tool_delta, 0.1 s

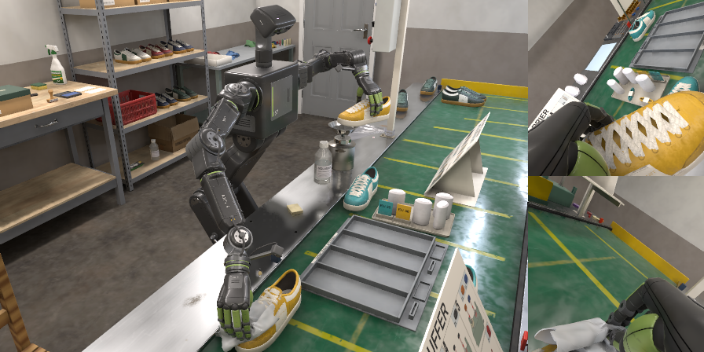R -54 772 760, 9 94 -34, -11 -33 -94, 0, tips 12 41 124, 22 51 126, 6 54 127, -12 47 122, -28 49 109. L 417 527 1733, 1 100 0, -47 0 88, 74, tips 15 0 124, 21 -89 126, 4 -88 125, -12 -89 122, -28 -89 109. Base. Camera 837, -1 43 90, 100 1 0

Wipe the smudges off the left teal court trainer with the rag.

R507490496500500500500t509541475i497474486m499484491r500501500l500500500 L500499499500500500485t501453493i501526498m501513499r500506500l499500500 B500500500
